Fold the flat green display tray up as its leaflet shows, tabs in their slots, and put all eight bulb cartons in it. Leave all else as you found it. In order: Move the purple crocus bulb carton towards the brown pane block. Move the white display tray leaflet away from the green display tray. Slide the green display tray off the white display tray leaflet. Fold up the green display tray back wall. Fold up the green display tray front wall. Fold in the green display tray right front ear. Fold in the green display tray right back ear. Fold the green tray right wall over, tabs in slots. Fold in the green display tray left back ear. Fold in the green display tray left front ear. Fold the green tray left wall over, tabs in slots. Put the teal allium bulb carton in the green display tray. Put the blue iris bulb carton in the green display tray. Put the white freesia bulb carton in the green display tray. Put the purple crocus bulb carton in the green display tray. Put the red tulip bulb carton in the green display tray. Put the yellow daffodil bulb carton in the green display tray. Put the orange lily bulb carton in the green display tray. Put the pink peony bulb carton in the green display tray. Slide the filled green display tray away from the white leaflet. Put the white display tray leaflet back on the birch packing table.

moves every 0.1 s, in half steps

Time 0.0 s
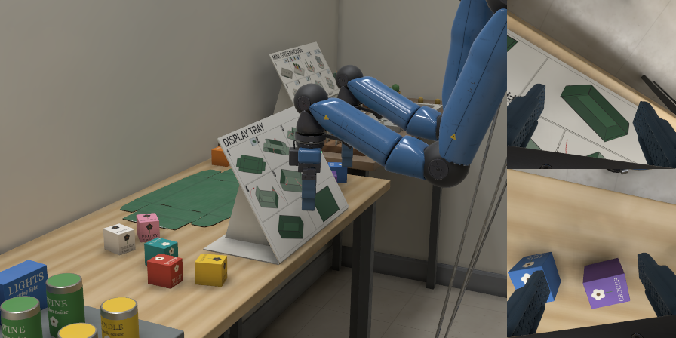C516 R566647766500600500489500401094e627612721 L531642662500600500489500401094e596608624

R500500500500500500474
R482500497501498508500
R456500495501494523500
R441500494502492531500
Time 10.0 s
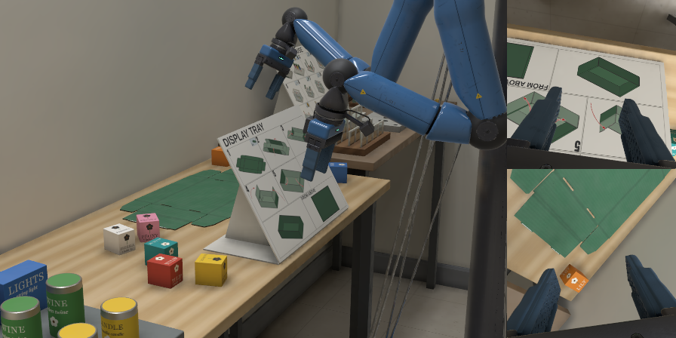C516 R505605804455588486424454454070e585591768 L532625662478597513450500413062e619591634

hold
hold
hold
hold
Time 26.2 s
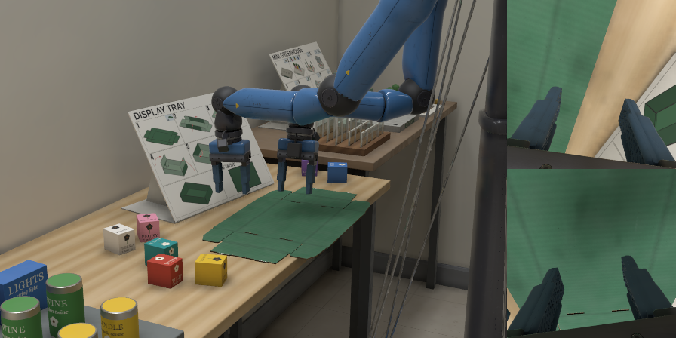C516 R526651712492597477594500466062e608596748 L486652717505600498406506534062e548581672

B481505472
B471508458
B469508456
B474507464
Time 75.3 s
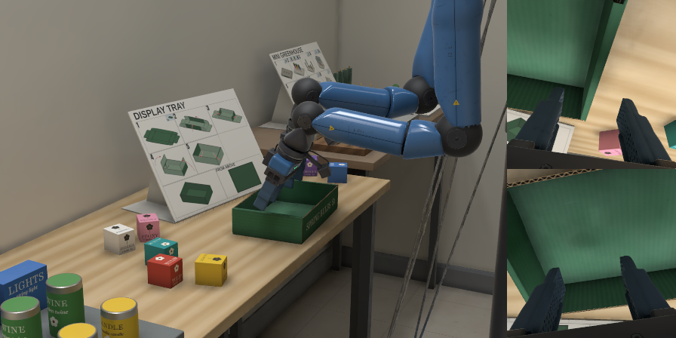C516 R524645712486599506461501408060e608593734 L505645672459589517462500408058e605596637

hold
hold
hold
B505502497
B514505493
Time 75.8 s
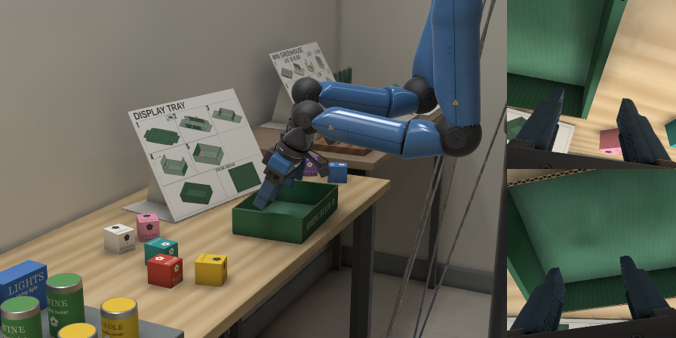C516 R524645712486599507460500408060e607593734 L504645673458589517461500408058e605596637

B522507490
B528509487
B532511485
B535511484
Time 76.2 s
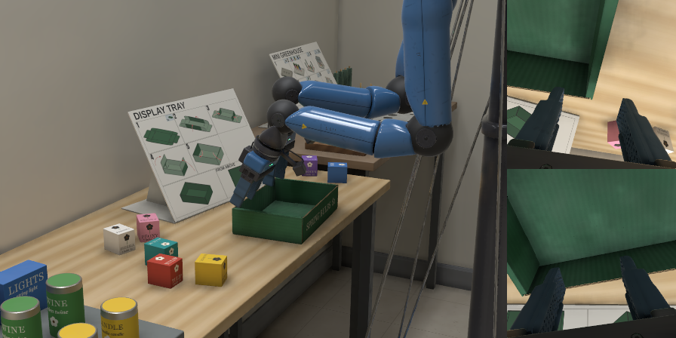C516 R510645717487599507457501410060e597593735 L490645678459589519457500410058e591596638

B534511485
B531510485
B527509487
B522507490
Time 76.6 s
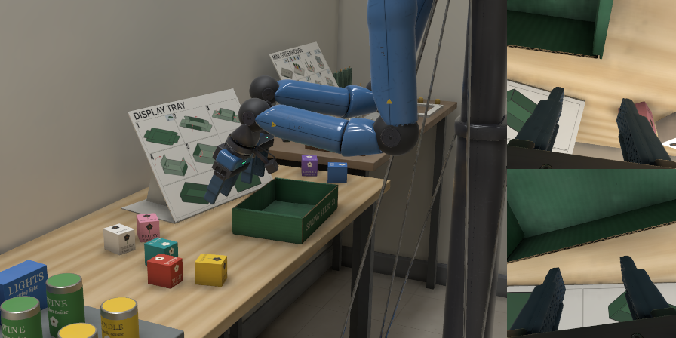C516 R498645723487599508453501412060e584593738 L476645685460589521454500411058e574596641

B514505493
B506502497
hold
hold
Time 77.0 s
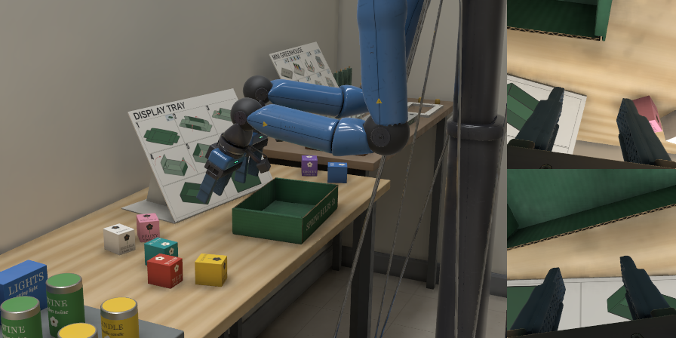C516 R496645724487599508452501412060e581593738 L473645686461589521453500412058e569596641

R504498499
hold
hold
L470504450493502488500
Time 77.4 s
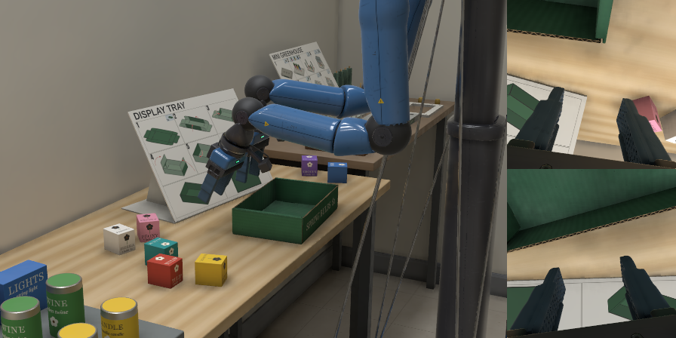C516 R496645724487599508452501412060e581593738 L473645685462590521452500412058e569596641

L447504398486504478500
L440502378484504475500
L440502378483504473500
L437502378483504473500
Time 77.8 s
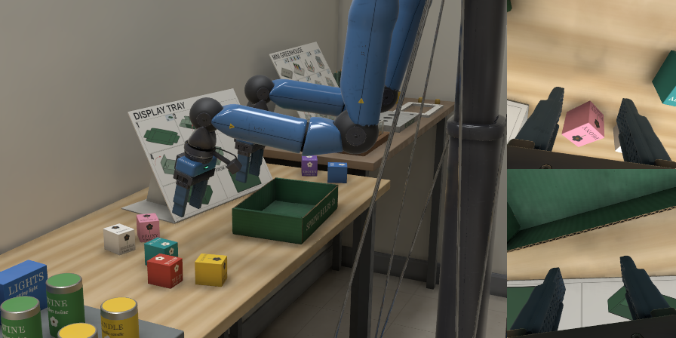C516 R496645724487599508452501412060e581593738 L459646659480597511449499414058e553596647

L438504379483506473500
L440504378484506472500
L443502386484504475500
L466498428489502486500
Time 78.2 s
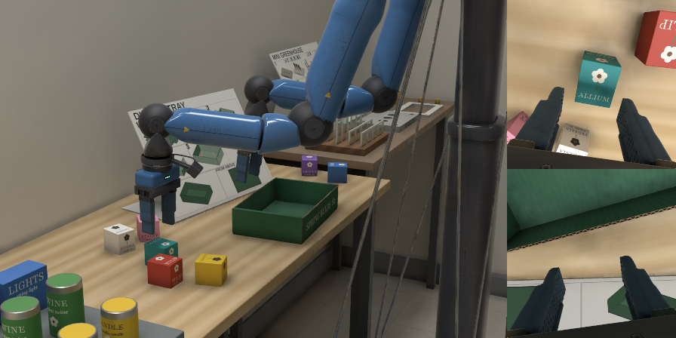C516 R496645724487599508452501412060e581593738 L447647635499600501446500416058e529591643

L490496473
L502498496499500498500
hold
hold
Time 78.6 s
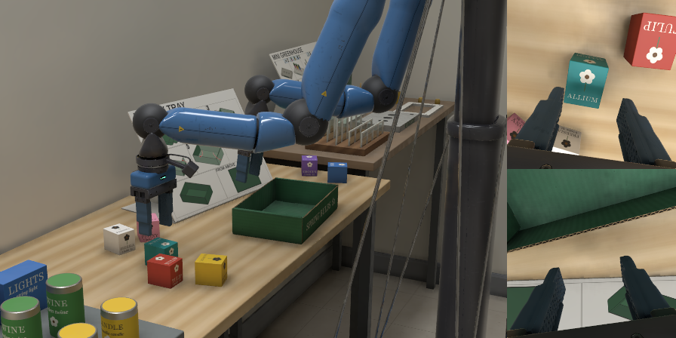C516 R496645724487599508452501412060e581593738 L447646633500600500446501416058e526590642

L506544505498502501500
L514582509497504500500
L513570508
L505534504
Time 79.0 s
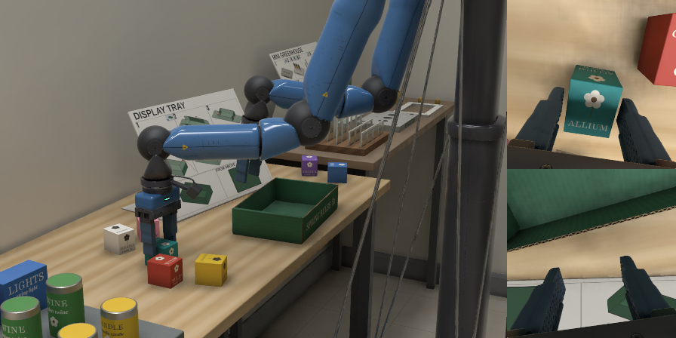C516 R496645724487599508452501412060e581593738 L449659635501600499445500417058e527591643

L503512500
hold
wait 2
L500500500500500500480
hold
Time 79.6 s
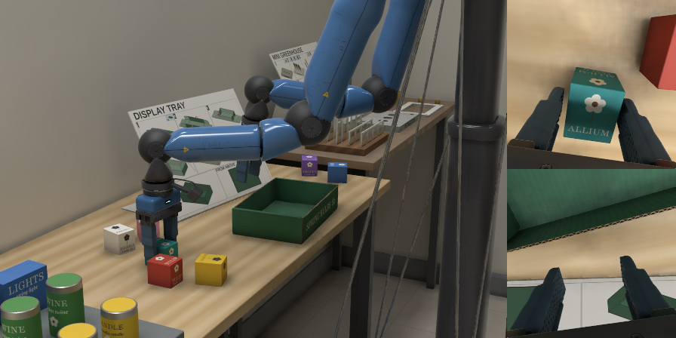C516 R496645724487599508452501412060e581593738 L449660635500600499445500417058e527591643

hold
hold
hold
hold
